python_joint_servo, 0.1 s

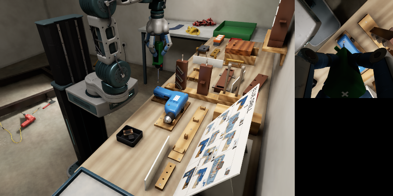R joints 14 -96 -13 109 2 84 72, 259 226 276, 0 0 -100, 99 15 0, 34, tips 0 -25 156, 26 0 157, 0 28 157, -27 0 157. Torso joints 575. Base. Camera 806 -537 624, -53 65 -55, 79 62 -3
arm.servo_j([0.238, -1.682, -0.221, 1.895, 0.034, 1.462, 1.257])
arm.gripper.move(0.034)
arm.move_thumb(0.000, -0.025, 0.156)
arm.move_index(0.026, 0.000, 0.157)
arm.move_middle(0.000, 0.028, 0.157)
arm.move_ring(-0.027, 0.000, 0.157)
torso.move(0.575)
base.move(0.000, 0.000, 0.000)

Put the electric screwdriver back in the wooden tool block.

arm.servo_j([0.233, -1.674, -0.226, 1.872, 0.102, 1.482, 1.187])
arm.gripper.move(0.020)
arm.move_thumb(0.000, 0.013, 0.129)
arm.move_index(-0.027, 0.000, 0.109)
arm.move_middle(0.000, -0.026, 0.110)
arm.move_ring(0.026, 0.000, 0.110)
